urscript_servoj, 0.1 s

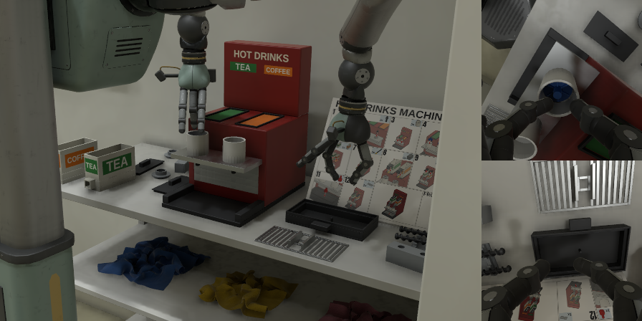R joints 99 48 -125 95 -60 5 43, 524 -320 148, -2 4 -100, -6 100 4, 25, tips 0 -22 145, 23 103 129, 0 21 146, -23 103 129. L joints 102 22 -112 109 -69 4 30, 469 75 224, 1 -1 -100, 82 57 0, 17, tips 0 18 144, 23 -88 140, 0 -17 147, -23 -90 139. Torso joints 841. Base. Camera -630 -861 576, 77 56 -30, 59 -81 2
servoj([1.7198, 0.8327, -2.1852, 1.6609, -1.0448, 0.0885, 0.7493]) # right
rq_move(204) # right
set_thumb([0.000, -0.022, 0.145]) # right
set_index([0.023, 0.103, 0.129]) # right
set_middle([0.000, 0.021, 0.146]) # right
set_ring([-0.023, 0.103, 0.129]) # right
servoj([1.7717, 0.3844, -1.9594, 1.9059, -1.2055, 0.0639, 0.5323]) # left
rq_move(220) # left
set_thumb([0.000, 0.018, 0.144]) # left
set_index([0.023, -0.088, 0.140]) # left
set_middle([0.000, -0.017, 0.147]) # left
set_ring([-0.023, -0.090, 0.139]) # left
set_torso([0.841])
set_base([0.000, 0.000, 0.0000])

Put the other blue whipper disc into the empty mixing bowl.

servoj([1.7176, 0.8303, -2.1851, 1.6608, -1.0437, 0.0863, 0.7518]) # right
rq_move(205) # right
servoj([1.8104, 0.5294, -1.9937, 1.9857, -1.2030, 0.0621, 0.4589]) # left
rq_move(210) # left
set_thumb([0.000, 0.021, 0.145]) # left
set_index([0.023, -0.099, 0.132]) # left
set_middle([0.000, -0.018, 0.146]) # left
set_ring([-0.023, -0.099, 0.132]) # left
set_torso([0.843])
